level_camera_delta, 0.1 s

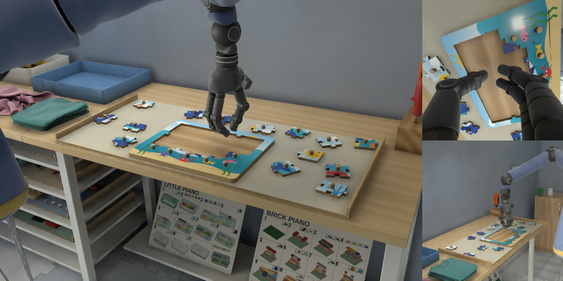R 28 493 1126, 0 100 0, -78 -1 -62, 16, tips 0 -20 176, 15 19 178, -15 18 178. Camera 570, -2 43 90, 100 4 0

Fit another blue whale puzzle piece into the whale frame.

R494500565500501499501t500500500i500501500m500500500
